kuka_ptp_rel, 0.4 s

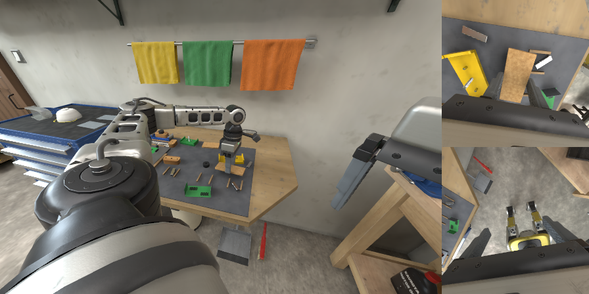R joints 120 10 -79 104 -57 98 -81, 278 28 281, 0 0 -100, 0 -100 0, 110. L joints 82 80 -88 97 94 -89 -39, 379 433 47, -10 -7 -99, -82 -56 12, 49. Torso joints 417. Base. Head 56 32. Camera 90 74 431, 47 70 -54, 83 -56 0

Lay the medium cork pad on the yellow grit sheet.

R: PTP_REL {A1 0.16, A2 0.02, A3 0.17, A4 -0.39, A5 0.21, A6 0.31, A7 -0.23}
L: PTP_REL {A1 0.53, A2 13.54, A3 2.10, A4 3.58, A5 -0.24, A6 -2.57, A7 -8.47}
L: GRIP(43.0)
SET_torso({t1 -2.6})
